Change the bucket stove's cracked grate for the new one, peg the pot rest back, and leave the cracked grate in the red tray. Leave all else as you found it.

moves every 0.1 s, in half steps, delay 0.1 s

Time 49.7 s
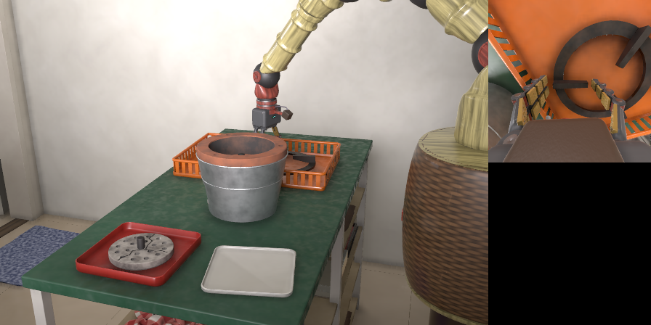C519 R513643652500600500562500578095e562503590

R501498498502500501460
R501496498500500500460
R502496497500500500460
R499496497500500500460
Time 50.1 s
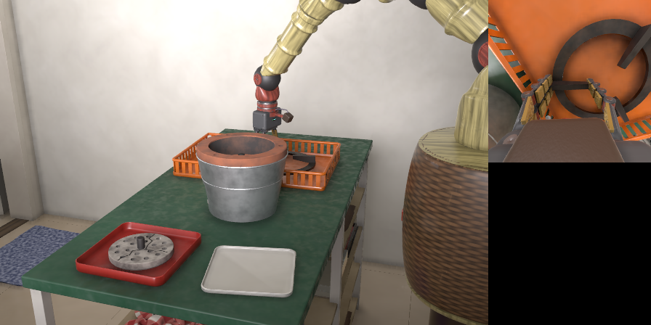C519 R513643652500600500562500578074e562504590

R499496497500500500490
R499496497500500500490e492502509
R499496497500500500490
hold
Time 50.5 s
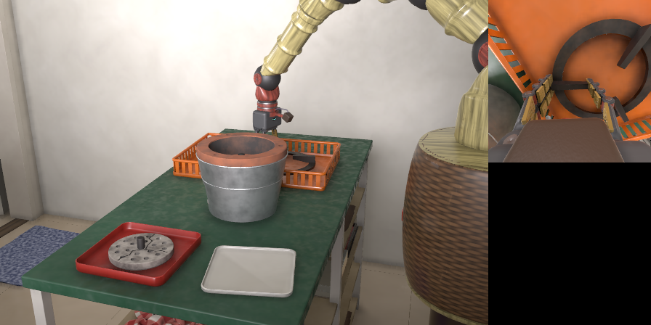C519 R513643652500600500562500578073e561503590

R499494497
R499484497
R499468497
R503446499
